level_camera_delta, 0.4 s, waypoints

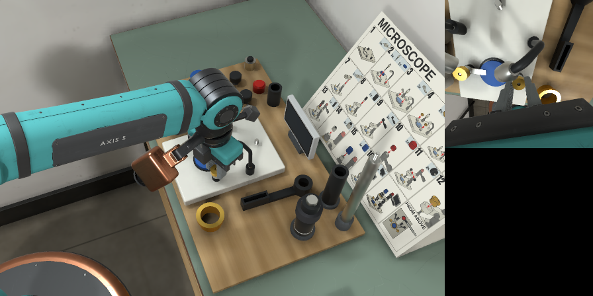R -19 790 500, 1 100 1, 70 0 -71, 23. Camera 864, -1 82 57, 100 1 0

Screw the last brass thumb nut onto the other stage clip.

R500502500499472501515
